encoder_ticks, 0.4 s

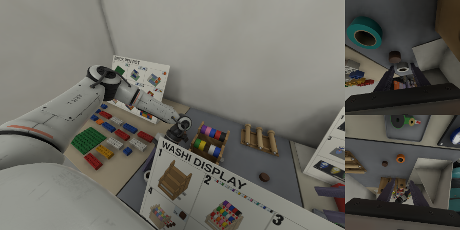R joints 114 73 -123 98 -39 69 102, 419 -255 153, -5 71 -71, -100 2 8, 50. L joints 94 32 -126 95 -59 91 37, 281 233 18, -68 20 -70, -28 -96 0, 58. Torso joints 385. Base. Camera 144 44 514, 67 39 -63, 51 -86 0
3343,2879,648,3167,1606,2831,3214,50,3119,2414,616,3132,1379,3086,2465,58,385,0,0,2048

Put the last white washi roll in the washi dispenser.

3343,2879,648,3168,1606,2831,3214,50,3120,2415,617,3132,1380,3087,2463,38,385,0,0,2048
